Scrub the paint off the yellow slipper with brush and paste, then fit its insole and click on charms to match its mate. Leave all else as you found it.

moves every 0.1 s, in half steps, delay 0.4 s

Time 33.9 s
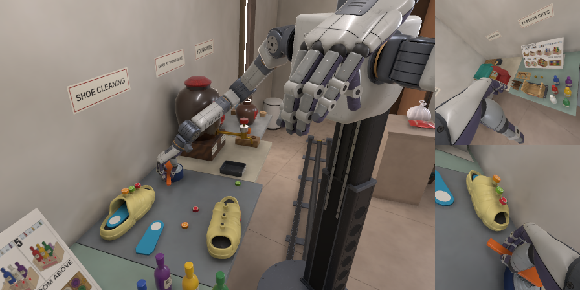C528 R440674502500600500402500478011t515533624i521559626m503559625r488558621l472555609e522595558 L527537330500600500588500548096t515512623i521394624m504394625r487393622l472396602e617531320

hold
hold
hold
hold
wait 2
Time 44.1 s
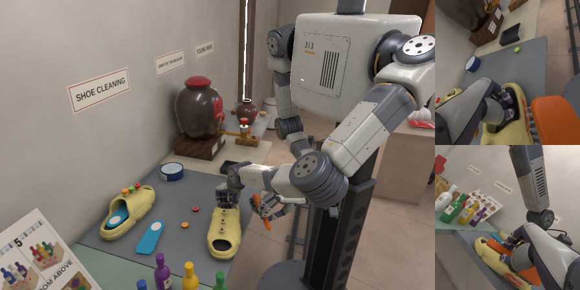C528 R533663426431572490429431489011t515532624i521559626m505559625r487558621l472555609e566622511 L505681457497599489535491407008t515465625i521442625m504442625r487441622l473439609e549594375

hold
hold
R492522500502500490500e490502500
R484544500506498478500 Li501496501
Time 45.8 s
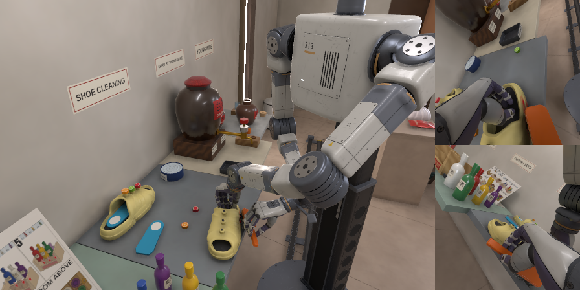C528 R523682426456589494412455483011t516532624i521559626m504558625r487557621l472555609e559623512 L506681457497599489535491407008t515465625i521442626m504442625r487441622l473439609e549594375

R498502480500494500500
R498502536
R500500580e488492576
R498500608
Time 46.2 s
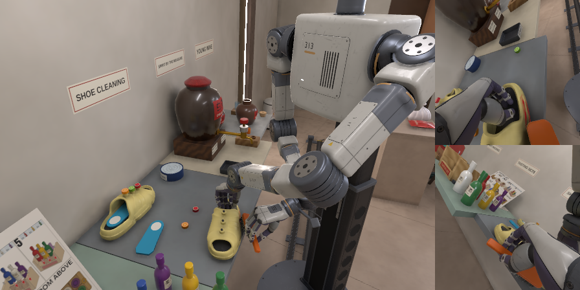C528 R524682418456589491413455478011t516532624i521559626m504558625r487557621l472555609e559623507 L505681457497599489535490407008t515465625i521443626m504442625r487441622l473439609e549594375

R494500602
R494502566
R496502520t503548472m501488494r500495498 Li500495502
R498500462
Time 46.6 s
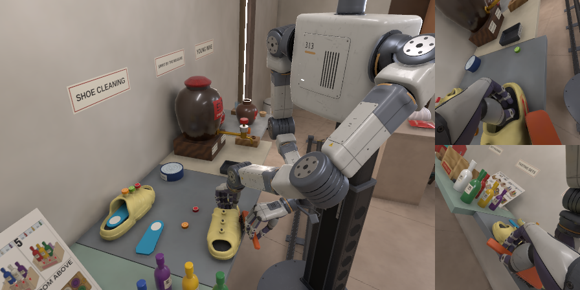C528 R524682426456589491414455477011t516532624i521559626m504558625r488556621l472555609e558623512 L505681457497599489535491407008t515465625i521441625m504442625r487441622l473439609e549594375

R500500426
R500500434
hold
hold
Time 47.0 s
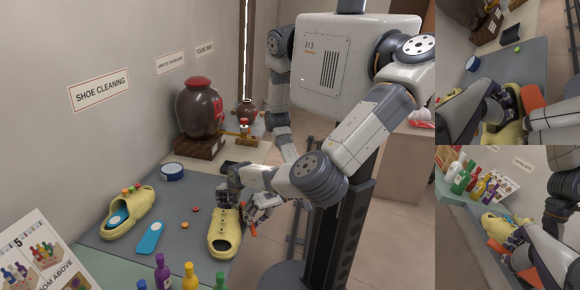C528 R523682435456589491414455477011t516532624i521559626m504558625r487556621l472555609e557621523 L505681457497599489535490407008t515465625i521442625m504442625r487441622l473439609e549594375

hold
hold
Li501495501
hold
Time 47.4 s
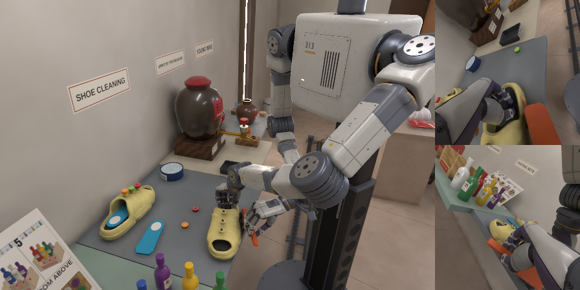C528 R523682426456589491414455477011t516532624i521559626m504558625r487556621l472555609e558622515 L505681457497599489535491407008t515465625i521441626m504442625r487441622l473439609e549594375

hold
hold
R498500462500496500500
R498502430500494500500
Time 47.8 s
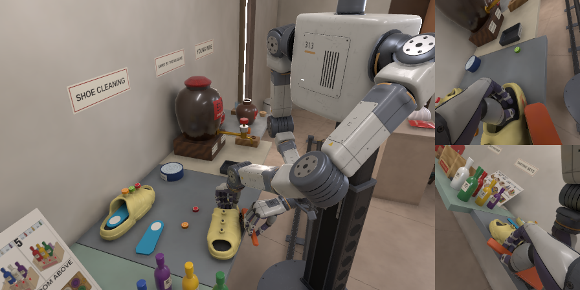C528 R523682427456589491414455477011t516532624i521559626m504558625r487556621l472555609e558622515 L505681457497599489535491407009t515465625i521441625m504442625r487441622l473439609e549594375

R498500434
R498500478
R500500536t502548472i498464479e490498536
R502500580
R498502608 Li500497501
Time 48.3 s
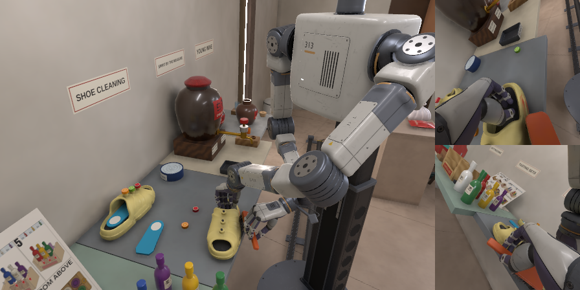C528 R523682418456589490414455475011t516532624i521559626m504557624r487556620l472555609e558623507 L505681457497599489535490407008t515465625i521442625m504442625r487441622l473439609e549594375

R494502602
R494502566
R496502520
R500502462
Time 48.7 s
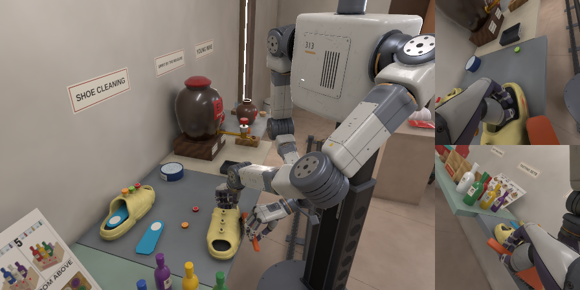C528 R523682423456589490414455475011t516532624i521559626m504557624r487556620l472555609e557622513 L505681457497599489535491407009t515465625i521441625m504442625r487441622l473439609e549594375

R502502420 Li501497501
R500500394e504518406
R496500400e498512408
R496498434
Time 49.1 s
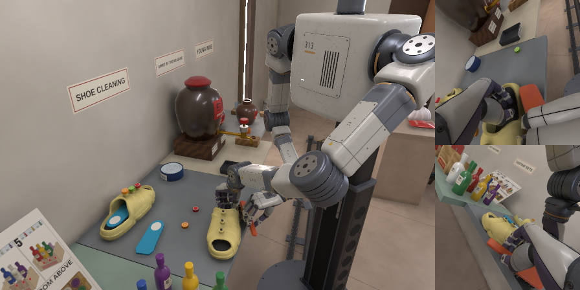C528 R523682437456589490414455475011t516532624i521559626m504558624r487556620l472555609e556620524 L505681457497599489535491407008t515465625i521441625m504442625r487441622l473439609e549594375

R498500478
R500500538
R502500580
R498502608t501548471r501496499
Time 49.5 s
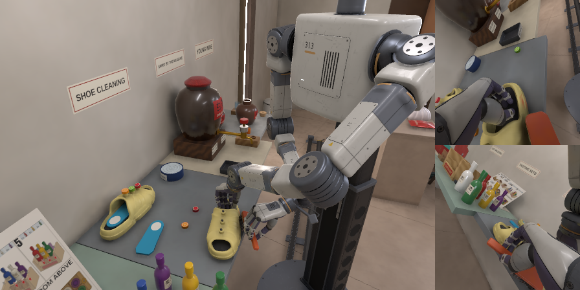C528 R523682420456589490414455475011t516532624i521559626m504557624r487556620l472555609e557623510 L505681457497599489535491407008t515465625i521441625m504442625r487441622l473439609e549594375

R494502604
R492502566 Li500497501
R496502520
R500502462
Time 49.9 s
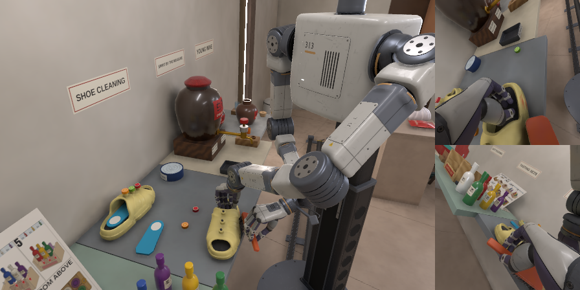C528 R523682426456589490414455475011t516532624i521559626m504557624r487556620l472555609e556622518 L505681457497599489535491407008t515465625i521441625m504442625r487441622l473439609e549594375

R502502420e502518430
R500500394e502518406
R498500398e500512410
R496498432
